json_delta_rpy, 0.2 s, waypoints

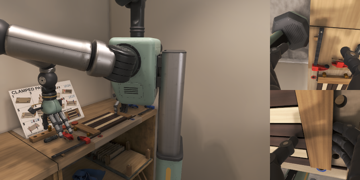R 278 -475 891, 9 21 -97, -40 -89 -23, 64, tips 0 -41 145, 23 40 147, 0 40 147, -23 41 147. L 407 150 1023, 0 1 -100, 91 -41 0, 99, tips 0 59 145, 23 -102 129, 0 -58 146, -23 -102 129. Base. Camera -119 852 1413, 20 -95 -24, -98 -21 1

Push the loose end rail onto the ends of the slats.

{"right": {"position": {"x": 3.8, "y": 7.4, "z": -0.1}, "rotation": {"roll": 0.1, "pitch": 0.0, "yaw": 0.0}, "grip": 0.50, "thumb": {"thumb_x": 0.0, "thumb_y": -0.1, "thumb_z": -0.1}, "index": {"index_x": 0.0, "index_y": -0.9, "index_z": 0.5}, "middle": {"middle_x": 0.0, "middle_y": -0.9, "middle_z": 0.0}, "ring": {"ring_x": 0.0, "ring_y": -1.5, "ring_z": 0.0}}, "left": {"position": {"x": 0.5, "y": -0.1, "z": -0.2}, "grip": 0.79, "thumb": {"thumb_x": 0.0, "thumb_y": 0.4, "thumb_z": -0.1}, "index": {"index_x": 0.0, "index_y": 0.2, "index_z": -0.3}, "middle": {"middle_x": 0.0, "middle_y": -0.1, "middle_z": -0.1}, "ring": {"ring_x": 0.0, "ring_y": 0.4, "ring_z": 0.1}}, "base": {"forward": 0.2, "left": -0.3, "turn_left": 0.0}}
